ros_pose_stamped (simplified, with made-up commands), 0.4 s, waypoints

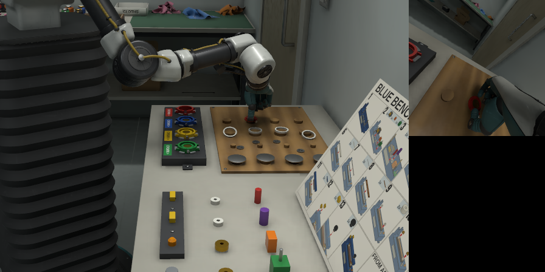R 469 -357 12, 0 0 -100, 68 74 0, 16, tips 17 25 107, 17 69 108, 6 43 74, -10 40 66, -21 39 59. Base. Camera -411 -1452 551, 50 77 -39, 84 -54 2
pose: {position: {x: 0.4689, y: -0.3571, z: 0.0120}, orientation: {x: 0.362, y: 0.932, z: 0.000, w: 0.000}}
gripper: {position: 0.0162}
thumb: {thumb_x: 0.0169, thumb_y: 0.0249, thumb_z: 0.1065}
index: {index_x: 0.0169, index_y: 0.0690, index_z: 0.1079}
middle: {middle_x: 0.0063, middle_y: 0.0432, middle_z: 0.0737}
ring: {ring_x: -0.0097, ring_y: 0.0399, ring_z: 0.0664}
little: {little_x: -0.0211, little_y: 0.0392, little_z: 0.0595}
base: {forward: 0.0000, left: 0.0000, turn_left: 0.000}

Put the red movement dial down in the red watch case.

pose: {position: {x: 0.4690, y: -0.3573, z: 0.0088}, orientation: {x: 0.362, y: 0.932, z: 0.000, w: 0.001}}
gripper: {position: 0.0117}
thumb: {thumb_x: 0.0179, thumb_y: 0.0299, thumb_z: 0.1065}
index: {index_x: 0.0179, index_y: 0.0640, index_z: 0.1079}
middle: {middle_x: 0.0063, middle_y: 0.0433, middle_z: 0.0736}
ring: {ring_x: -0.0097, ring_y: 0.0398, ring_z: 0.0664}
little: {little_x: -0.0214, little_y: 0.0397, little_z: 0.0591}
base: {forward: 0.0000, left: -0.0001, turn_left: 0.000}
